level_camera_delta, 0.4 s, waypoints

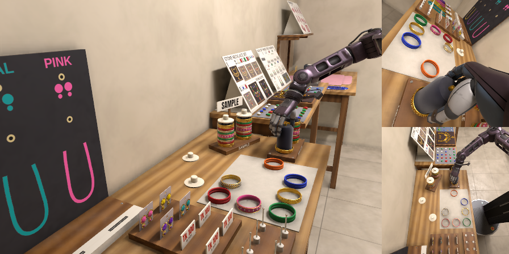R 333 358 967, 0 100 0, -82 0 -58, 70, tips 13 0 105, 18 83 105, 4 82 106, -10 78 102, -23 78 90. Base. Camera 454, -1 32 95, 100 4 0

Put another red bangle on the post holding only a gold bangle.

R463442462500500500502t500498500i500500500m500500500r500505500l500505499 B500500500
